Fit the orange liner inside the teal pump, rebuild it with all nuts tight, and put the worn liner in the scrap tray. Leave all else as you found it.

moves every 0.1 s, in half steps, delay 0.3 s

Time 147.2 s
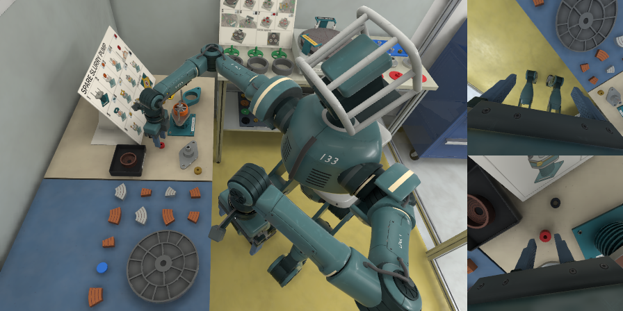C552 R445717430500600500526500597037e493657487 L517665317501600500439501579110e578628277

R500502500
R500514500
R500526500
R500526500
R500518500500500500463
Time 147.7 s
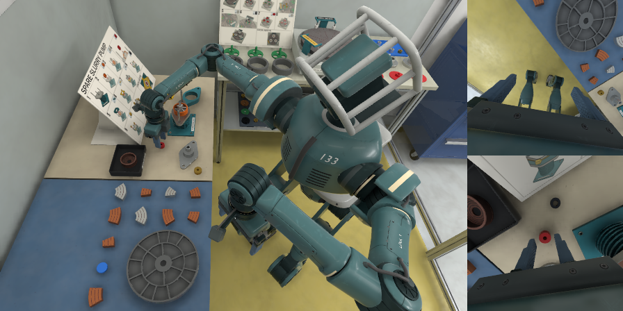C552 R445717430500600500526500597037e493656487 L518665317501600500439501579110e578628277

hold
hold
hold
R500498500
R500482500
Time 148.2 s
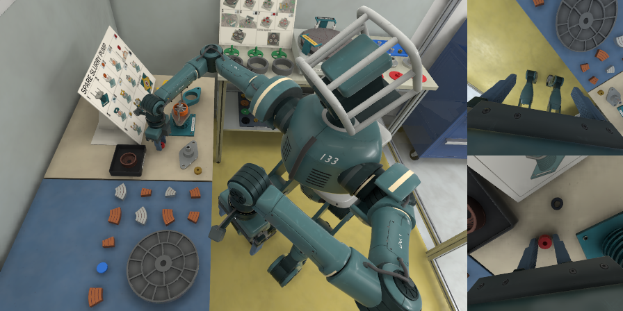C552 R445722430500600500526500597026e493657487 L518665317501600500439501579110e578628277

R502460501
R503428507499498502500
R506400516500494500500
R523384542500484500500
R537386570501476498500e557452541
